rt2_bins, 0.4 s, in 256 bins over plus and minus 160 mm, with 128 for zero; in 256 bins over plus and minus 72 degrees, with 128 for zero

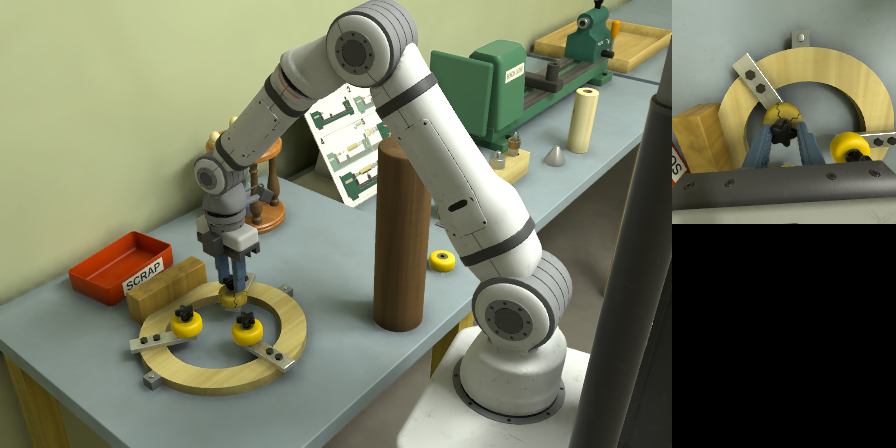R 575 -18 80, 0 0 -100, -98 21 0, 30. Base. Camera -84 821 837, 40 -75 -52, -88 -47 0

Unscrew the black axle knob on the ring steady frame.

0 128 127 130 128 128 213 255 128 128 128
